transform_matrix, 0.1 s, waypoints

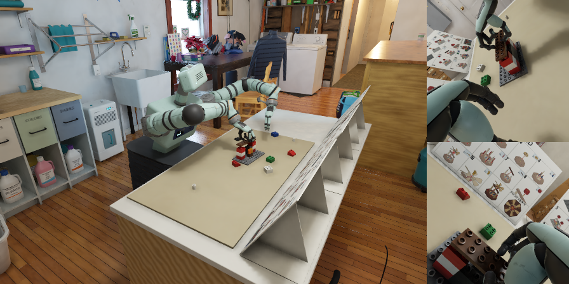R 527 39 886, 9 7 -99, 99 -11 8, 17, tips 14 19 91, 14 58 92, 5 38 54. L 541 258 901, 0 0 -100, -35 94 0, 48, tips 12 -9 104, 20 -69 105, 6 -69 105. Base. Camera 1092 -1085 1459, -52 75 -41, 83 56 -2
right matrix: 0.104 0.991 0.088 0.527 0.991 -0.110 0.071 0.039 0.080 0.080 -0.994 0.886; gripper: 0.017; thumb: 0.014 0.019 0.091; index: 0.014 0.058 0.092; middle: 0.005 0.038 0.054
left matrix: -0.935 -0.354 -0.004 0.541 -0.354 0.935 -0.004 0.258 0.005 -0.002 -1.000 0.901; gripper: 0.048; thumb: 0.012 -0.009 0.104; index: 0.020 -0.069 0.105; middle: 0.006 -0.069 0.105
base: 0.000 0.000 0.000

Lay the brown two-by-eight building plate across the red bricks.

right matrix: 0.088 0.996 0.029 0.527 0.986 -0.092 0.142 0.040 0.144 0.016 -0.989 0.885; gripper: 0.002; thumb: 0.014 0.021 0.090; index: 0.015 0.053 0.090; middle: 0.005 0.037 0.055
left matrix: -0.937 -0.350 -0.006 0.541 -0.350 0.937 0.001 0.258 0.005 0.003 -1.000 0.901; gripper: 0.047; middle: 0.006 -0.070 0.105
base: 0.000 -0.001 0.000
